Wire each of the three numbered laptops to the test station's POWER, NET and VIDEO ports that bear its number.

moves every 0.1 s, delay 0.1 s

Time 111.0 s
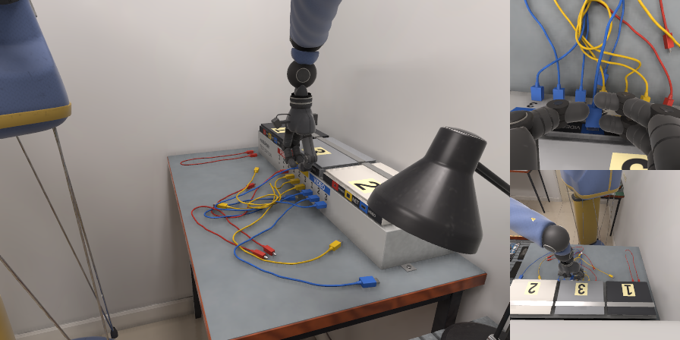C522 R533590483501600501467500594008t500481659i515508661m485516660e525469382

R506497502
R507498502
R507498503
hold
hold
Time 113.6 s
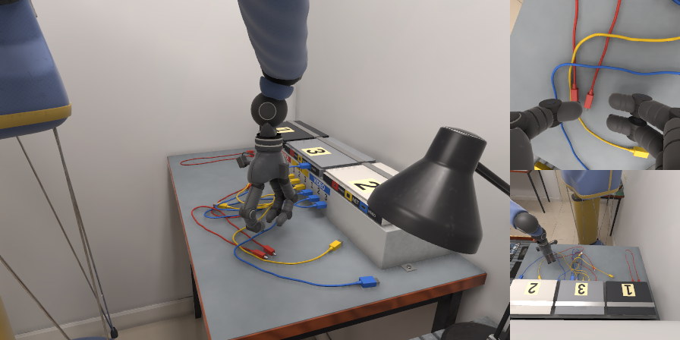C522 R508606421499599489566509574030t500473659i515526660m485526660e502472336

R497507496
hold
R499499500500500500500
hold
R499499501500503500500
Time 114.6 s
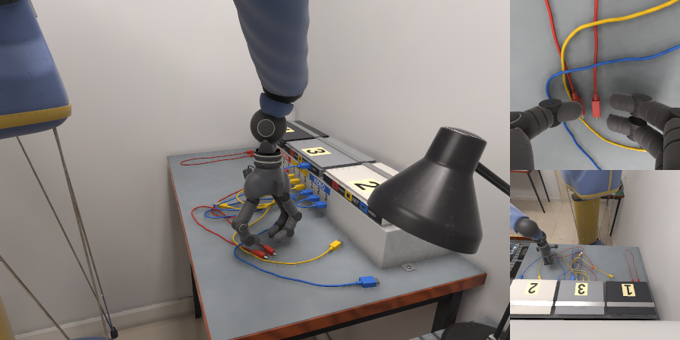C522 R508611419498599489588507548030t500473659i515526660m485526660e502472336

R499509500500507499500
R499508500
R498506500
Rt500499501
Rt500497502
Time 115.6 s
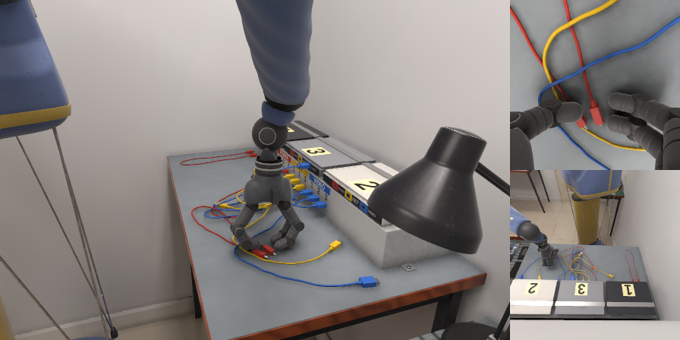C522 R508615419497599489595507531028t500474656i515525660m485525660e503474338

Ri500495500m500495500
Rt500501503i500495500m500495500
Rt500500503i500495500m500495500
Rt500500503i500495500m500495500
Rt500500503i500495500m500495500
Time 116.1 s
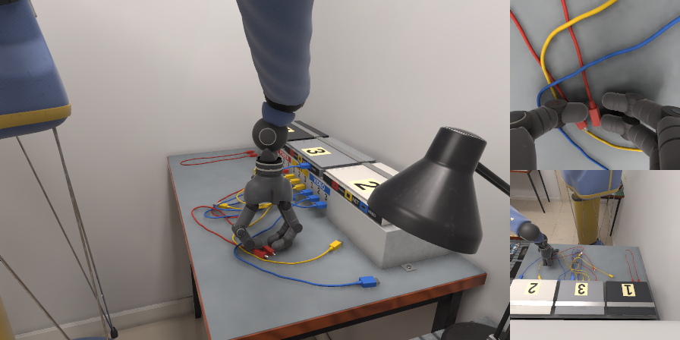C522 R508616420497599489595507531013t500481655i515516660m485517660e504474339

Rt500501503i500495500m500495500
Rt500495503i500495500m500500499
Ri500495500
Rt500497503i500500499m500499500
Rt500507499i500494496m500491496
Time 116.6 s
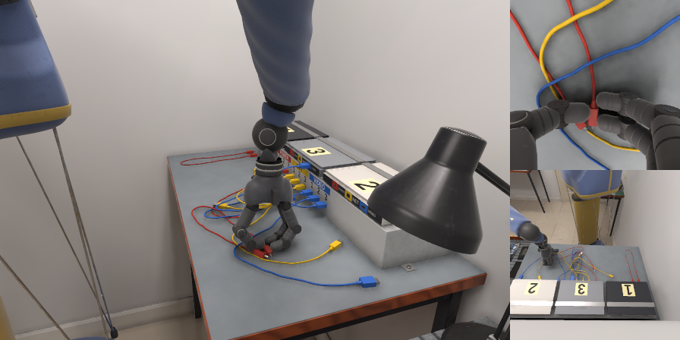C522 R508616420497599489595506531007t500482655i515509660m485514660e503474338

Rt500516494i500488492m500484492
R498502499t500521488i500482488m500480487
Rt500520488m500480488
Rt500521487i500480487m500478487
R498500499
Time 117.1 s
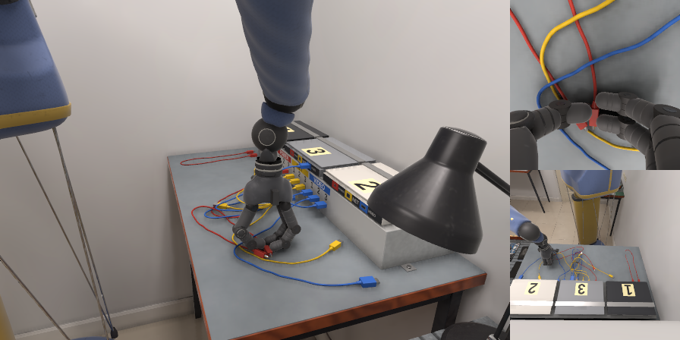C522 R508616419497599489595506531004t500485656i515510660m485513660e503474338

R498498499
R499495499
R499491499
R498492500
hold
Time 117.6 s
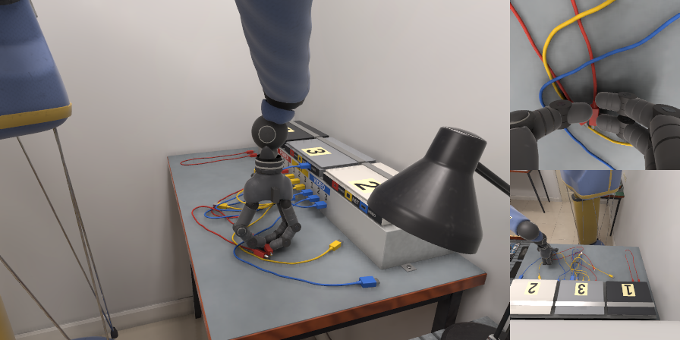C522 R508614419498599489595506531004t500485656i515510661m485513661e502473337

hold
hold
R499489502500499500500
R499477506500496500500
R498462513500490499500
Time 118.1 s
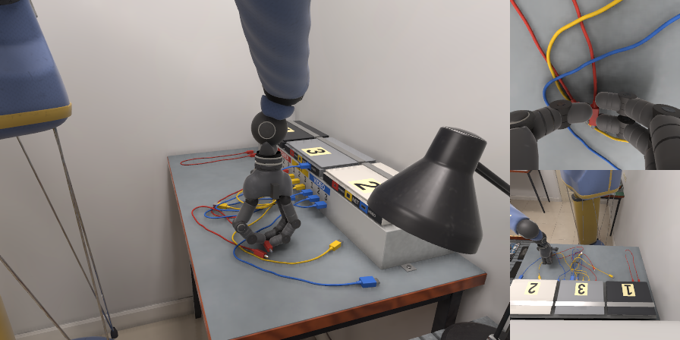C522 R508609420498599489594506534003t500485656i515510661m485513661e502472336

R498453520500485498500
R499451529500481498500
R500456536500479499500e516493519
R500467545500478499500e524493532
R500479552500478499500e529495542
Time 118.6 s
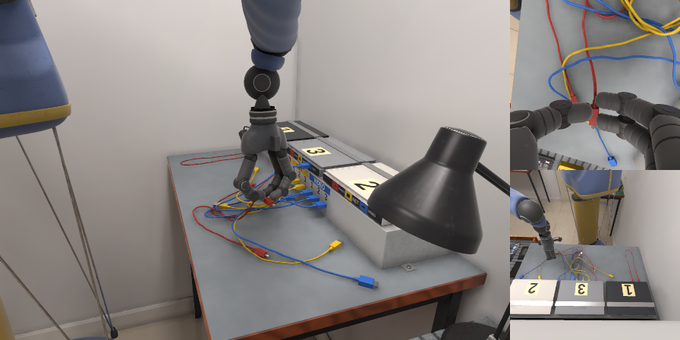C522 R508587436504599491577502563003t500485656i515510661m485513661e507469344

R499490555500479499500e530498548
R499496557501480499500e528497550
R499498557501480499500
R499498556502480499500e523490551
R499498557502480499500e520483553
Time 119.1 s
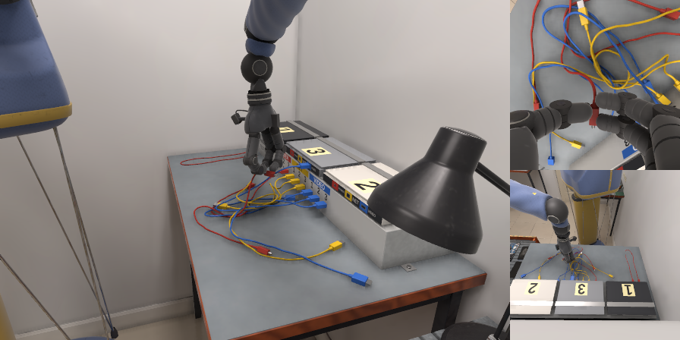C522 R508585467509599494548501588003t500485656i515510661m485513661e523466374

R499498556502480499500e517481553
R499498556502480500500
R500498555502480500500
R500499556502480500500
R500500554502481500500i500479485e506499544
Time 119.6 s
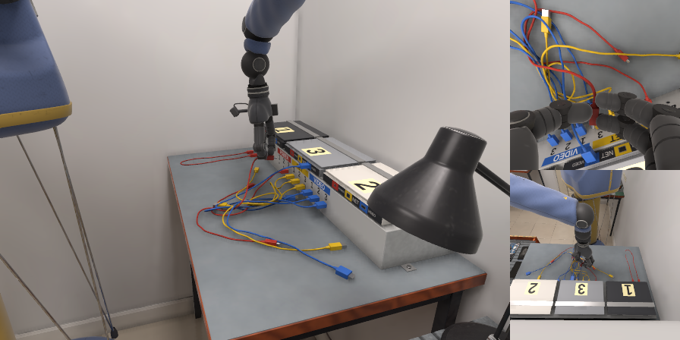C522 R509585497510599500512499599003t500485656i515510661m485513661e530461402

R500506552502481500500e505500540
R500512547502482499500
R502520538502484499500
R502530529502486500500e501525518
R503532521502489500500e501527510
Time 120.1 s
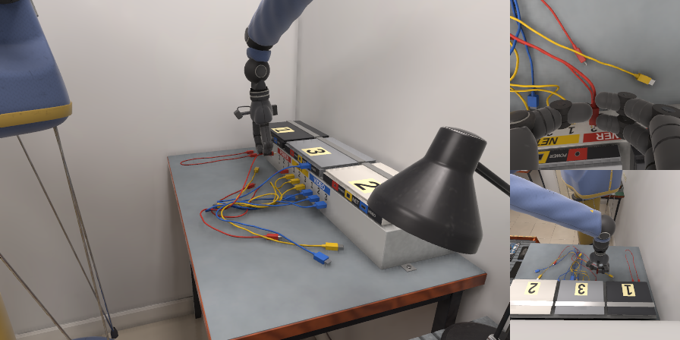C522 R510592519510599505483497599003t500485656i515509661m485512661e531463421

R503533516502490500500e499525511
R502526513502492500500
R500518509501495500500
R500508504
R499502500
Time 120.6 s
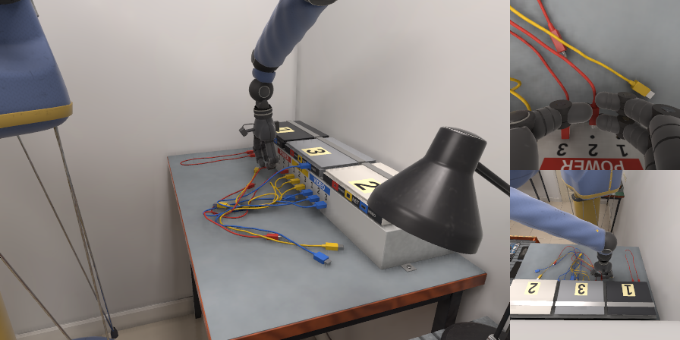C522 R512606527508599507469495595003t500485656i515509661m485512661e531473428

R499499499501500499500
hold
hold
R502497502496500499500
R505496504491500497500
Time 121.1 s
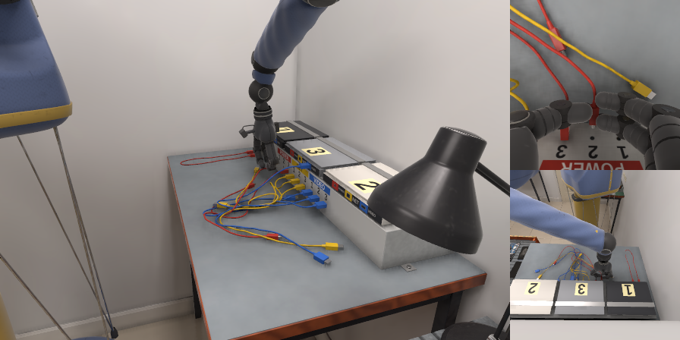C522 R512606527509599506469497595003t500485656i515509661m485512661e531473430

R507496506489500497500
R507496505490500497500
R506498503494500497500
R504501501
R503503500
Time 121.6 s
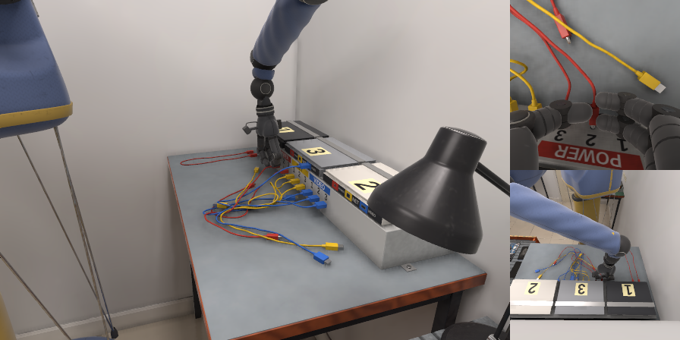C522 R516606528513599493469511594003t500485656i515509661m485512661e530472442

R502503501499500500500i500479483
R502501502
hold
R501498501
R502498501
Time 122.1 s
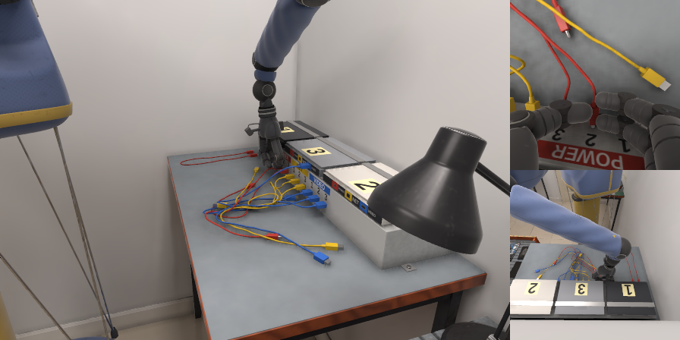C522 R518607529513599492469511594003t500485656i515509661m485512661e529472444

hold
hold
hold
R502499500
R504499501
R506499501e500498501
